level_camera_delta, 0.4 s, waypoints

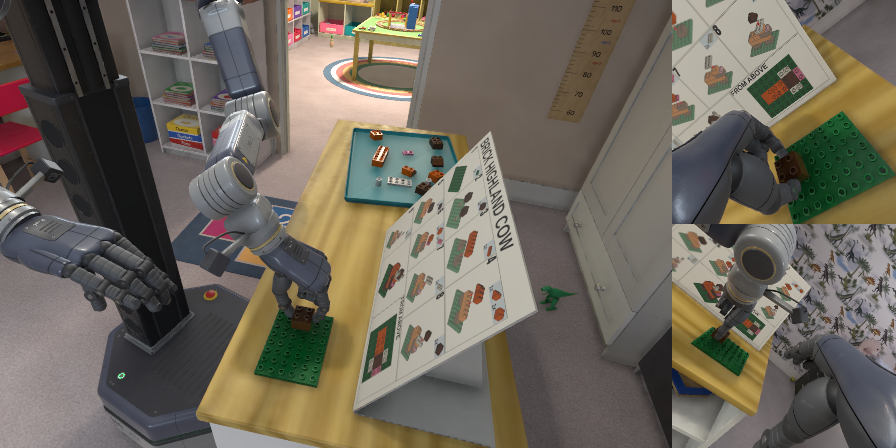R -241 384 334, 42 90 -14, 89 -44 -14, 96, tips 15 -12 123, 21 106 124, 4 106 125, -13 107 122, -28 104 102. L -25 489 402, 0 100 0, -98 0 19, 14, tips 15 -27 124, 15 -68 125, 6 -45 63, -10 -43 56, -22 -42 50. Base. Camera 1311, 3 61 80, 100 -6 0

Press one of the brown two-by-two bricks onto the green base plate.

R500500500500500500500i500500500r500500500 L498508502499500499486t502481495i503519495m500500500r500500500l500500500
